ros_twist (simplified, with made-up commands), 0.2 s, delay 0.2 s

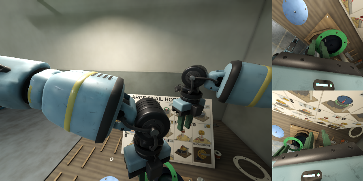R 542 -195 191, 0 0 -100, 35 -94 0, 28. L 396 -28 129, -1 1 -100, 37 -93 -1, 16. Base. Camera 220 0 464, 94 0 -34, 0 -100 0

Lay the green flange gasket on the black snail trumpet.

right_twist: {linear: {x: 0.000, y: 0.000, z: 0.000}, angular: {x: 0.00, y: 0.00, z: 0.00}}
right_gripper: {position: 0.028}
left_twist: {linear: {x: -0.006, y: -0.010, z: -0.026}, angular: {x: 0.00, y: 0.00, z: 0.00}}
left_gripper: {position: 0.010}
cmd_vel: {linear: {x: 0.000, y: 0.000}, angular: {z: 0.00}}
